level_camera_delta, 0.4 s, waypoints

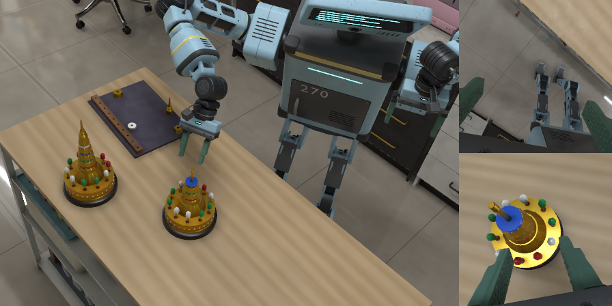R -9 1146 1077, -21 86 -47, -91 1 42, 52. L 561 928 1033, 0 100 0, -94 0 34, 110. Base. Camera 1356, 6 72 69, 100 -9 0

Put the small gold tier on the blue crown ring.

R449539641500499500500 L499500500500500500500 B500500500
